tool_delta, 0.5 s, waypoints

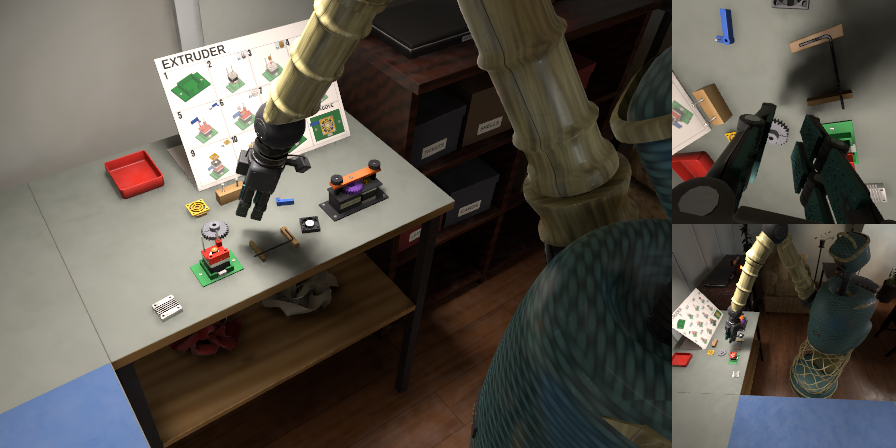R -149 790 897, -30 94 18, -4 17 -98, 28. Base. Camera 895, 2 68 73, 100 -2 0

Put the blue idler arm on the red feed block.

R527473509503500588500 B500500500
